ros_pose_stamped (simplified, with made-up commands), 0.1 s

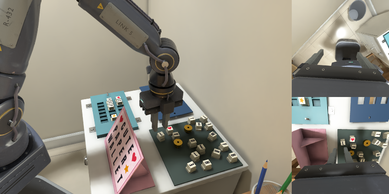R 331 -493 798, -1 0 -100, 77 -63 -1, 23. L 368 168 958, 0 0 -100, 0 -100 0, 110. Base. Camera -94 -667 1226, 72 37 -58, 46 -89 -1
right_pose: {position: {x: 0.3313, y: -0.4933, z: 0.7977}, orientation: {x: -0.904, y: -0.427, z: 0.003, w: 0.003}}
right_gripper: {position: 0.0229}
left_pose: {position: {x: 0.3682, y: 0.1676, z: 0.9584}, orientation: {x: -1.000, y: 0.000, z: 0.001, w: 0.000}}
left_gripper: {position: 0.1100}
base: {forward: 0.0000, left: 0.0000, turn_left: 0.000}

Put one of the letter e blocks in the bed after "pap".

right_pose: {position: {x: 0.3065, y: -0.5505, z: 0.7969}, orientation: {x: -0.898, y: -0.439, z: 0.003, w: 0.004}}
left_pose: {position: {x: 0.3682, y: 0.1677, z: 0.9583}, orientation: {x: -1.000, y: 0.000, z: 0.000, w: 0.000}}
